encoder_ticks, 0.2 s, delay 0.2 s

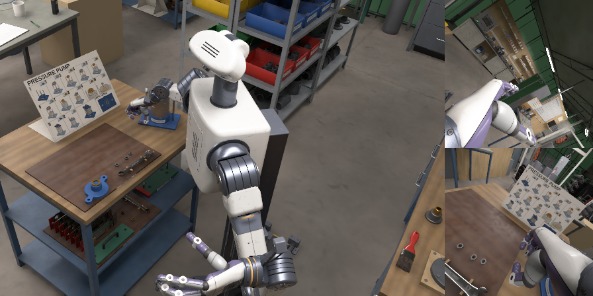R joints -48 21 56 117 49 -56 12, 220 -582 152, 12 10 -99, 75 -66 2, 18, tips 16 23 106, 17 68 108, 7 43 74, -10 40 66, -21 39 60. L joints -9 28 88 133 98 -75 77, 291 477 592, 74 -65 16, -66 -75 3, 96, tips 15 12 123, 21 -106 124, 4 -106 125, -13 -107 122, -28 -104 102. Torso joints 903. Base. Camera 437 986 1324, -29 -72 -63, -95 29 11
1506,2282,2682,3379,2611,1410,2182,18,16,23,106,17,68,108,7,43,74,-10,40,66,-21,39,60,1944,2372,3053,3564,3159,1189,2924,96,15,12,123,21,-106,124,4,-106,125,-13,-107,122,-28,-104,102,903,0,0,2048

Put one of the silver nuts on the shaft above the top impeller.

1547,2301,2507,3345,2483,1482,2087,14,17,26,106,17,67,108,6,43,74,-10,40,67,-21,38,60,1944,2371,3054,3565,3160,1189,2925,96,15,12,123,21,-106,124,4,-106,125,-13,-107,122,-28,-104,102,903,0,0,2048
